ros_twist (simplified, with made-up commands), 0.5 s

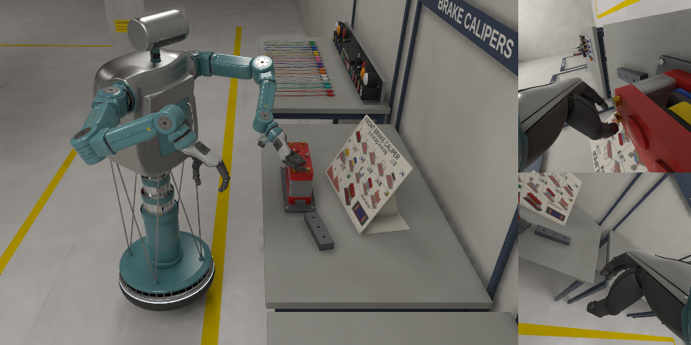R 577 -392 319, 0 0 -100, 98 17 0, 59, tips 15 10 125, 24 84 125, 6 84 125. L 672 58 177, 74 38 -55, -45 89 1, 20, tips 15 -22 124, 15 -71 125, 6 -43 73. Base. Camera 1256 -1326 1074, -41 74 -53, 87 49 1

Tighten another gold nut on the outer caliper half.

right_twist: {linear: {x: 0.000, y: 0.000, z: 0.000}, angular: {x: 0.00, y: 0.00, z: 0.00}}
right_gripper: {position: 0.059}
right_thumb: {thumb_x: 0.000, thumb_y: 0.000, thumb_z: 0.000}
right_index: {index_x: 0.000, index_y: 0.000, index_z: 0.000}
right_middle: {middle_x: 0.000, middle_y: 0.000, middle_z: 0.000}
left_twist: {linear: {x: -0.047, y: -0.029, z: -0.005}, angular: {x: 0.11, y: -0.17, z: 0.71}}
left_gripper: {position: 0.019}
left_thumb: {thumb_x: 0.000, thumb_y: -0.002, thumb_z: 0.000}
left_index: {index_x: 0.000, index_y: 0.000, index_z: 0.000}
left_middle: {middle_x: 0.000, middle_y: 0.000, middle_z: 0.000}
cmd_vel: {linear: {x: 0.000, y: 0.000}, angular: {z: 0.000}}
